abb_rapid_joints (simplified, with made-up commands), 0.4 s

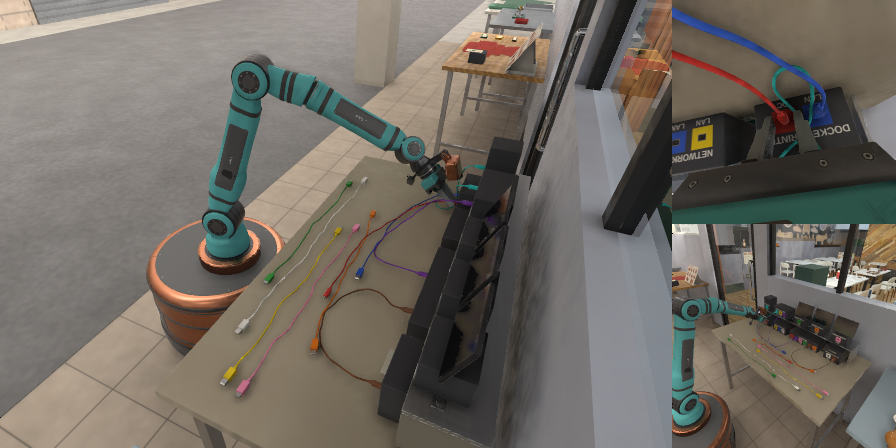R joints -4 14 103 -38 20 47, 921 14 45, 73 -16 -67, 21 98 0, 27. Camera 773 -1183 783, -17 79 -60, 98 22 1
MoveAbsJ [-4.1,13.9,103.1,-38.2,19.7,47.4], v10, fine, tool0;
g_MoveTo 26.8;

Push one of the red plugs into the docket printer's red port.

MoveAbsJ [-4.3,12.4,103.8,-37.2,20.5,46.5], v20, fine, tool0;
g_MoveTo 27.1;
